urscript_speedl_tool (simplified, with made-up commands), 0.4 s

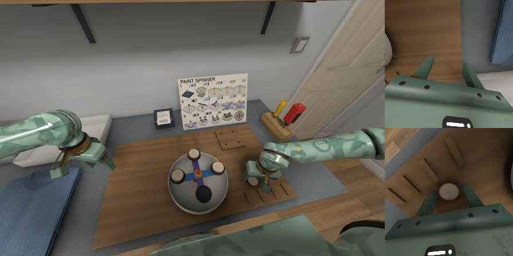R 270 573 218, 0 100 -1, -99 0 14, 65. L -331 436 218, 0 100 1, -99 0 15, 70. Base. Head -12 47. Camera 604, 0 73 68, 100 0 0

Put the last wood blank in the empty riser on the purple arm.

right: speedl(in_tool([-0.001, 0.001, 0.001, 0.00, -0.01, 0.02]), a=5)
right: rq_move(177)
left: speedl(in_tool([0.000, 0.000, 0.000, 0.00, 0.00, 0.00]), a=5)
left: rq_move(93)
set_base([0.000, 0.000, 0.000])
set_head([0.00, 0.00])
